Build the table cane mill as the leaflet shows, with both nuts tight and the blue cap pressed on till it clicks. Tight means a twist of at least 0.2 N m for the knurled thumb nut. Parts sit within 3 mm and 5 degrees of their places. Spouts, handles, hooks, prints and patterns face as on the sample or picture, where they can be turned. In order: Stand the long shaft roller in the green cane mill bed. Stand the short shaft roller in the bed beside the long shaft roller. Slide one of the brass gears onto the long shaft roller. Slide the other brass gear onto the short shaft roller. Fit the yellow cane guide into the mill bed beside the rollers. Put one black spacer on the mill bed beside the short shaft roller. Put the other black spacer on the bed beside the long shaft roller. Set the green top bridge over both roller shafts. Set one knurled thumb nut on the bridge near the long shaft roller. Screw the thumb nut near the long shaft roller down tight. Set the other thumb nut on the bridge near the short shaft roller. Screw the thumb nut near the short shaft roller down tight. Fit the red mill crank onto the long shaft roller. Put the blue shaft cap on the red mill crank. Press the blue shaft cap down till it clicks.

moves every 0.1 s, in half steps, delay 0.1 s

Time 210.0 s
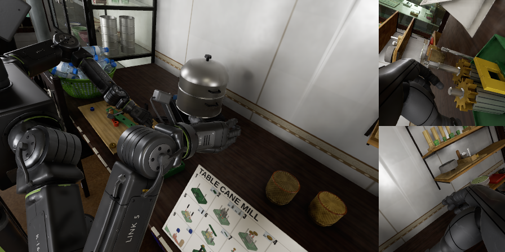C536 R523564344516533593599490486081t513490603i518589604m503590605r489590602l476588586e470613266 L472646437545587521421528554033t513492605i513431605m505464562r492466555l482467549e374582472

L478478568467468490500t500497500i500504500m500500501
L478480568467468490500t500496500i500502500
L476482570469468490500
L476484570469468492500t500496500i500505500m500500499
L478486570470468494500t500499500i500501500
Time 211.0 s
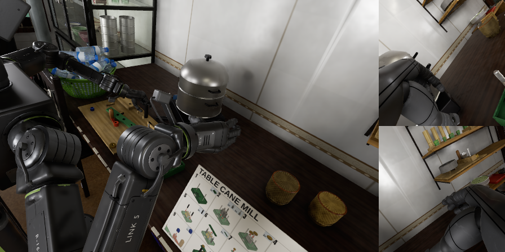C536 R523564344517533593599490486081t513490603i518589604m503590605r489590602l476588586e470613266 L463640467547588502412547490024t513486605i513436605m505464562r492466555l482467549e351593474

L478498570472464500500
L478500570472464502500e484492499
L478504568472464504500
L478506568472464506500
L478508568472464506500
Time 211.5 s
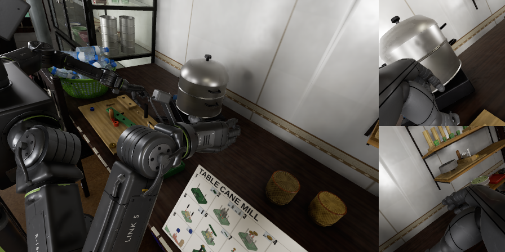C536 R523564344517533593598490486081t513490603i518589604m503590605r489590602l476588586e470613266 L459640482545589495419539457024t513486605i513435605m505464562r492466555l482467549e347592474

L478508568472466506500
L478510568472466508500
L480510567472466508500
L480512567472464508500
L480514567472464508500
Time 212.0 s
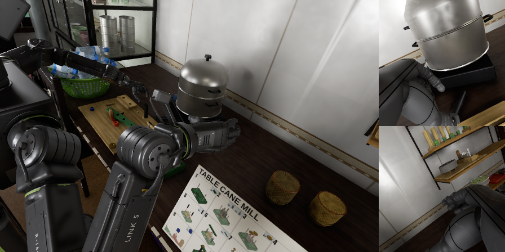C536 R523564344517533593599490486081t513490603i518589604m503590605r489590602l476588586e470613266 L455643497542590487433522429024t513487605i513435605m505464562r492466555l482467549e349590474

L478512568472464508500e520486503
L480518565472464508500
L482526563474466508500
L489538549480472505500
L498548526488482503500
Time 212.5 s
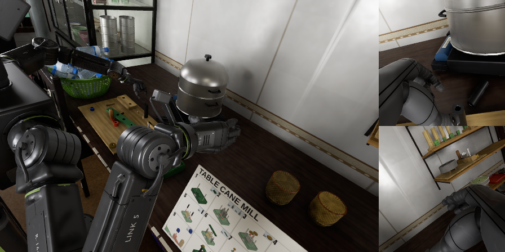C536 R523564344517533593599490486081t513490603i518589604m503590605r489590602l476588586e470613266 L451648511542589480453502412024t513486605i513435605m505464562r492466555l482467549e354589475

L505542508
L504524500
L500510498
hold
hold
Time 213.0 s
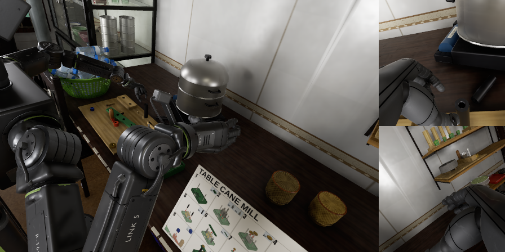C536 R523564344517533593599490486081t513490603i518589604m503590605r489590602l476588586e470613266 L452654512542588479456500410024t513487605i513435605m505464562r492466555l482467549e356592474

hold
L506512494
L513526489500502500500
L517536487
L517538489
L515534491
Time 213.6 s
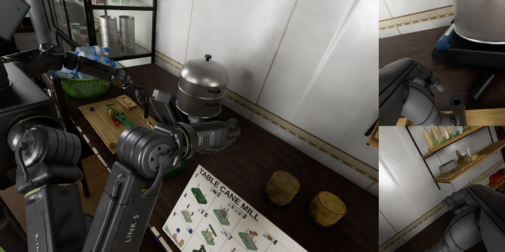C536 R523564344517533593599490486081t513490603i518589604m503590605r489590602l476588586e470613266 L454659511542588479455500411024t513487605i513435605m505464562r492466555l482467549e360595474

L513530491e524510496
L508518494e514506497
Le508502499
hold
Lt500497500i500503500
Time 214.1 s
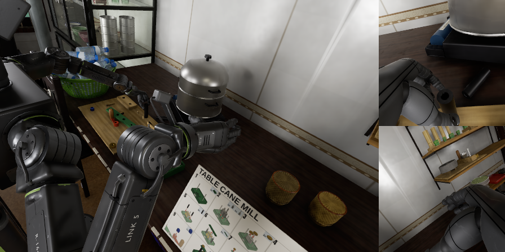C536 R523564344517533593599490486081t513490603i518589604m503590605r489590602l476588586e470613266 L457664510542588479455500411024t513487605i513435605m505464562r492466555l482467549e362597474

Lt500495500i500505500
Lt500495500i500505500
Lt500495500i500505500
Lt500496500i500505500
Lt500496500i500505500
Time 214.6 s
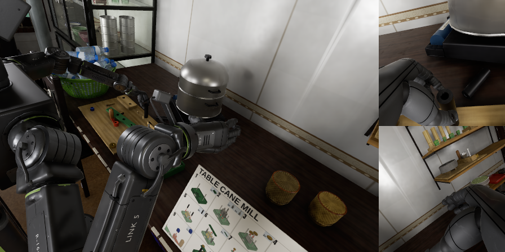C536 R523564344517533593599490486081t513490603i518589604m503590605r489590602l476588586e470613266 L457664510542588479455500411016t513481605i513442605m505464562r492466555l482467549e362597474

Lt500495500i500505500
Lt500495500i500506500
Lt500498499i500503499
Lt500494498i501508497m500500499r500500499
Lt501488497i502512496m500500497r500500497l500500498
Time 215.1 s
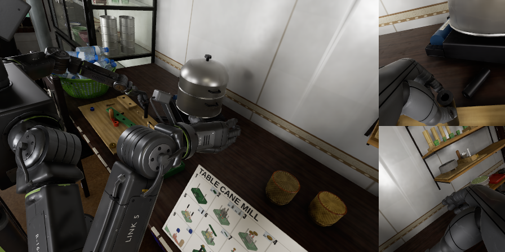C536 R523564344517533593599490486081t513490603i518589604m503590605r489590602l476588586e470613266 L457664510542588479455500411011t513478605i513446606m505464562r492466555l482467549e362597474

Lt501486496i502512496l501500498
Lt501485496i502512496m500500497
Li502513496m500500497r500500498l501499498
Lt501490497i501510497r500500498l500500498
Lt500495499i500505499m500500497r500500498l500500498
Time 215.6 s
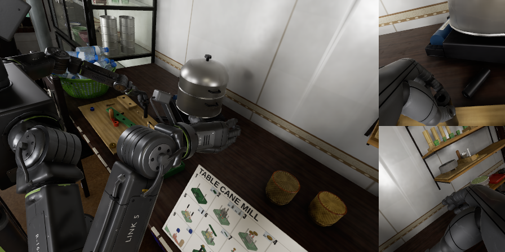C536 R523564344517533593599490486081t513490603i518589604m503590605r489590602l476588586e470613266 L457664510542588479455500411007t513475604i514448605m505463557r492466551l483466547e362597474

Lr500500498l500500498
Lr500499498
L498496500m500499499l500499499
L498482500
L498462498
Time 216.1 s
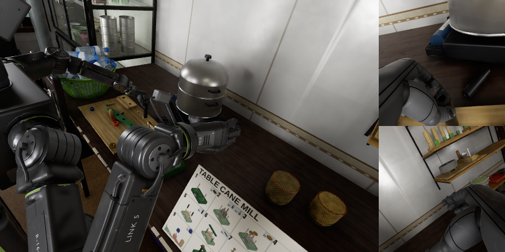C536 R523564344517533593599490486081t513490603i518589604m503590605r489590602l476588586e470613266 L457664510542588479455500411008t513476604i513447605m506463555r492465549l482466544e362597474

L500438496i501507498
L501422488500502500500
L506418462500510500500
L514418433500516500500e482456503
L518424411500522500500t501493498e488456501
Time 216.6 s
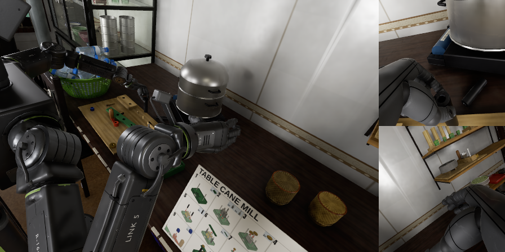C536 R523564344517533593599490486081t513490603i518589604m503590605r489590602l476588586e470613266 L458649506541588478452500412008t513476604i513448605m506462554r492465549l482465544e358589474

L522430400500524500500t501491498i501508498r499499499
L523436396498526500500t501489497i501510497m500500499l500500499
L523436394498526500500t501488497i502512497
L523438392498526500500t501487497i502513496m500500499r500499499
L523440392500526500500t502486496i503514495e516468497
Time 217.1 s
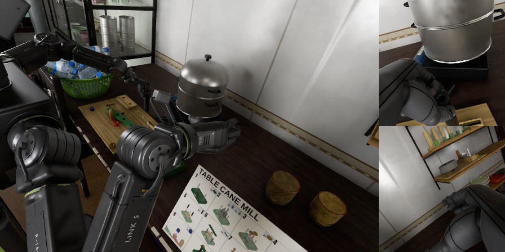C536 R523564344517533593599490486081t513490603i518589604m503590605r489590602l476588586e470613266 L463634484536589471438500422007t513475604i513448605m506462554r491464548l482465543e358582474

L525442390500526500500e520468497
L525444390498526500500t501485495i502515494e528466494
L525446390498526500500i501515495e530472494
L523450390498526500500e536472492
L521466394498526500500e540478491
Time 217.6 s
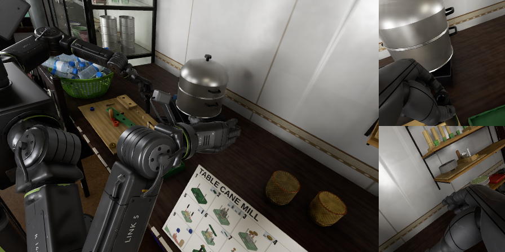C536 R523564344517533593599490486081t513490603i518589604m503590605r489590602l476588586e470613266 L468623462531589465425500434007t513475604i513449605m506462553r491464547l482465543e362576473

L520486407500524500500
L512512437
L504530470t502488496i502513495
L497528492t502492498i501509497
Lt502494499i501507498
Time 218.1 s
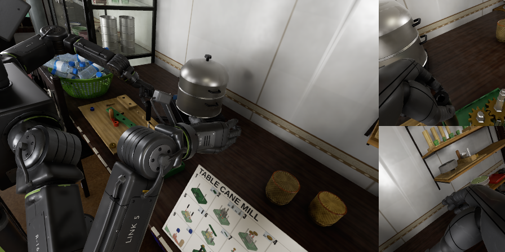C536 R523564344517533593599490486081t513490603i518589604m503590605r489590602l476588586e470613266 L472622444525589461416500446007t513475604i513448605m506462553r491464547l482465543e369575472

L498504500t501493498m500500501r500501501
Ll500500501
hold
hold
L498502498502500500500
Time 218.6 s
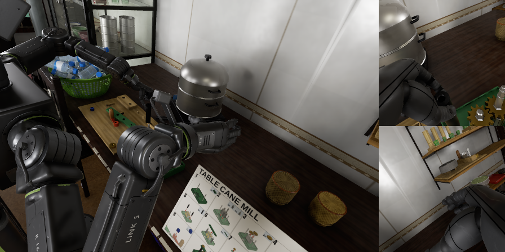C536 R523564344517533593599490486081t513490603i518589604m503590605r489590602l476588586e470613266 L472624444525589461416500446008t513475604i513448605m506463554r492465548l481465544e369575472

L500506498506500500500
L502510496508502497500
L502512496
L500512496504500500500
L498512498
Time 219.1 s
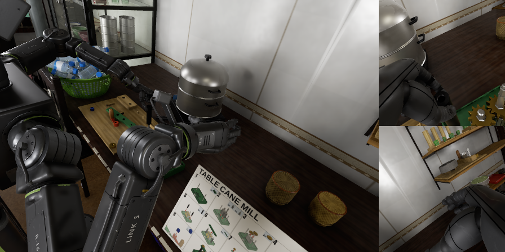C536 R523564344517533593599490486081t513490603i518589604m503590605r489590602l476588586e470613266 L472626444525590464416502446008t513475604i513448605m506463554r491465548l481465544e371576472

L496510500
L496510500
L498508500
L498510500
L498508500
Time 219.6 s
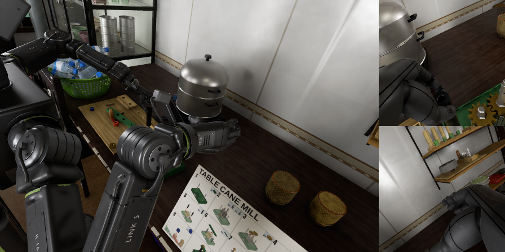C536 R523564344517533593599490486081t513490603i518589604m503590605r489590602l476588586e470613266 L472628444525590465416502446008t513475604i513448605m506463554r491465548l481465544e371578472

L496506500
hold
hold
hold
L498516498
L498536500e508514499
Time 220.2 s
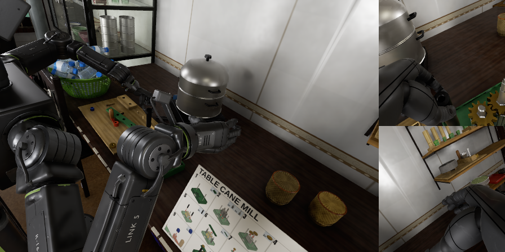C536 R523564344517533593599490486081t513490603i518589604m503590605r489590602l476588586e470613266 L472630444525590465416502446008t513475604i513448605m506463554r491465548l481465544e371579472

L498556500
L498566500
L496572498
L496574498t499493499m500500501
L496574498
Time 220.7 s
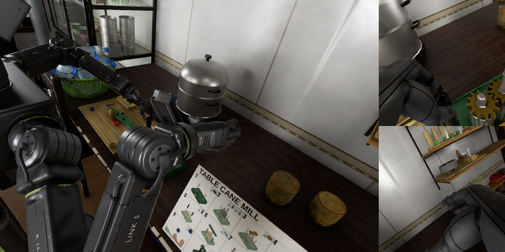C536 R523564344517533593599490486081t513490603i518589604m503590605r489590602l476588586e470613266 L472645444525590465416502446008t513476604i513448605m506463554r491465548l481465544e373587473

L498572500
L498566500e508540495
L496554500
L496534500
hold
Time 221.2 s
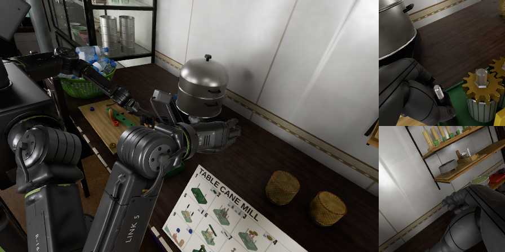C536 R523564344517533593599490486081t513490603i518589604m503590605r489590602l476588586e470613266 L472658444525590465416502446008t512476605i513448605m506463555r491465548l481465544e374596472

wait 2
Lt501496499i501504499
Lt499500500i500501500
Lt500501500i500499500
Lt500502500i500498500
Lt500502500i500498500
Lt500503500i500497500
Lt500506500i500493500m500501502r500501502l500500501
Lt500505500m500501503r500502503l500500502
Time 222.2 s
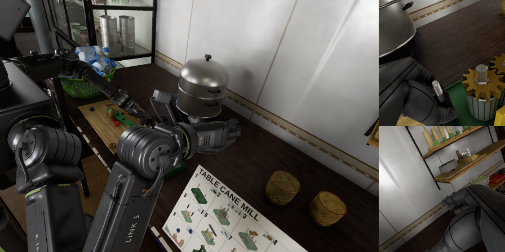C536 R523564344517533593599490486081t513490603i518589604m503590605r489590602l476588586e470613266 L472659444525590465416502446013t512479605i513444606m506463555r492465548l481465544e374596472

Lt500503500m500500505r500501505l501501504
Lm500500505
Lr500499503
Lm500500502r500500502l500500501
Ll500500501
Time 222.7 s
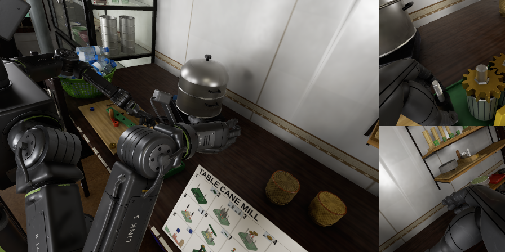C536 R523564344517533593599490486081t513490603i518589604m503590605r489590602l476588586e470613266 L472659444525590465416502446020t512483605i513439606m506463561r492466554l482466548e374596472

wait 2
L492482506
L487464517l500501501
L480450539500492498500
L478450562498482498500t500501500i499498500
L483472581498472496500t500503500i499497500
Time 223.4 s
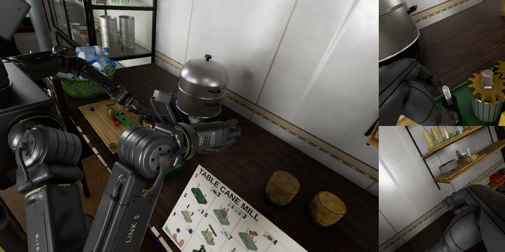C536 R523564344516533593599490486081t513490603i518589604m503590605r489590602l476588586e470613266 L470653448527590466417503444020t512483605i513439606m506463562r492466555l482467550e369592473

L488496593498464496500i500497500e476504504
L490516599498460496500e484516501
L492522599496458496500e488524499
L492524597496456496500e494528498
L492526597498456494500e502526498
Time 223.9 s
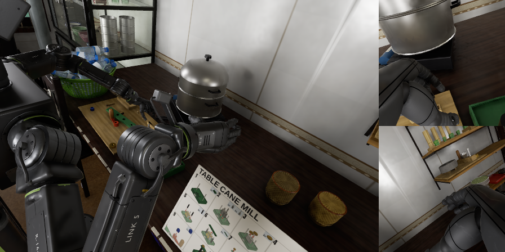C536 R523564344517533593599490486081t513490603i518589604m503590605r489590602l476588586e470612266 L469653469538588472436503423024t512486605i513435606m506463562r492466555l482467550e365595473

L492530597498456494500e504530496
L494530597498458496500
L494532597498458496500
L494534597498456496500
L494536597498456496500
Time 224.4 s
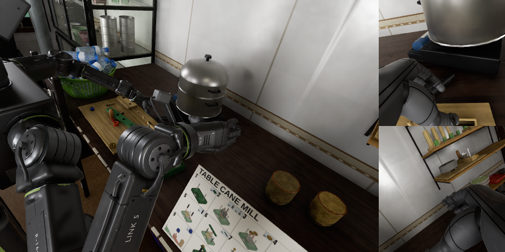C536 R523564344517533593598490486081t513490603i518589604m503590605r489590602l476588586e470613266 L469660491548586484465502406024t512486605i513435606m506463562r492466555l482467550e367601472

L496540594498458496500
L498548588500460496500e547532483
L503556578500464496500
L507556550500476496500
L510550523
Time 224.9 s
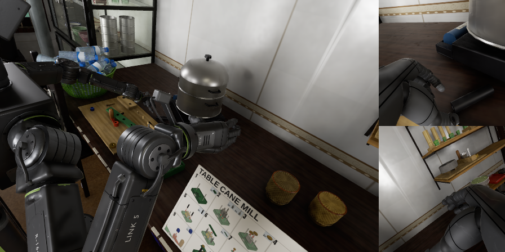C536 R523564344517533593599490486081t513490603i518589604m503590605r489590602l476588586e470613266 L469670512553585497494500400024t512486605i513435606m506463562r492466555l482467550e377609468

L508532505
hold
hold
L498500498
hold
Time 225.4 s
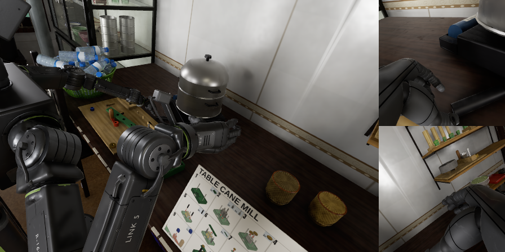C536 R523564344517533593599490486081t513490603i518589604m503590605r489590602l476588586e470613266 L471676513554584499497500400024t512486605i513435606m506463562r492466555l482467550e380612466

L500502498
L508512499
L516526499
L520534499
L522536497500498502500
L520534499
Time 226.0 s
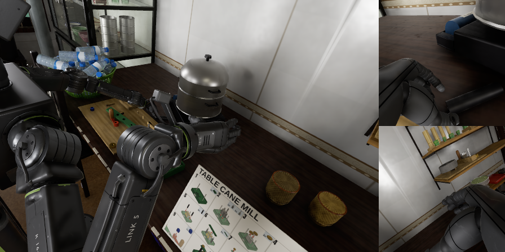C536 R523564344517533593599490486081t513490603i518589604m503590605r489590602l476588586e470613266 L474681513554584498497500400024t512486605i513435606m506463562r492466555l482467550e386615462

L516530497
L510518499
hold
hold
Lt500495500i500504500
